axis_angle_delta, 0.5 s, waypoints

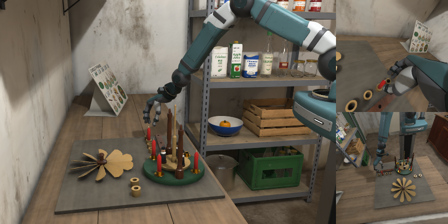R 608 -357 112, 19 15 -97, 59 -81 -1, 29, tips 15 25 125, 24 69 126, 6 69 125. Camera 608 848 521, -6 -96 -29, -100 5 2

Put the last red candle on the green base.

position: 0.4 0.1 -1.1; rotation: -0.20 -0.89 -0.41 1.2; thumb: 0.0 0.0 0.0; index: 0.0 0.0 0.0; middle: 0.0 0.0 0.0
